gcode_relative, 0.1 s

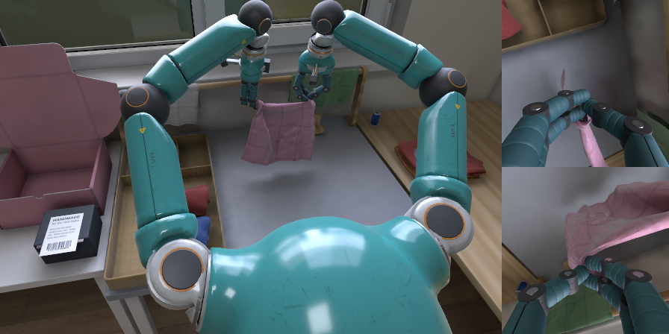R 580 -147 245, 27 -1 -96, 35 93 8, 0, tips 0 -4 143, 12 8 146, -12 3 145. L 577 20 253, 25 0 -97, 91 -35 23, 0, tips 0 4 143, 12 -3 145, -12 -7 146. Base. Camera -224 179 721, 74 -15 -65, -20 -98 0

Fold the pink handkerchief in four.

T1 G91 G1 X0.0 Y0.0 Z0.0 A0.0 B0.2 C0.0 S0.0
T2 G91 G1 X-0.3 Y0.1 Z-0.5 A0.1 B0.2 C-0.8 S0.2
